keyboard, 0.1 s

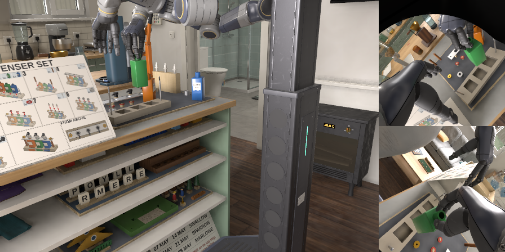R -206 124 1277, 0 100 0, -38 0 -92, 15, tips 15 31 124, 24 60 125, 6 62 125, -10 43 56, -22 42 51. L -266 95 1124, 0 100 0, 47 0 -88, 96, tips 15 12 123, 21 -106 124, 4 -106 125, -13 -107 122, -28 -104 102. Base. Camera 1247, -1 32 95, 100 3 0

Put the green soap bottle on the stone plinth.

R> a3 f11 s8 q4 x15
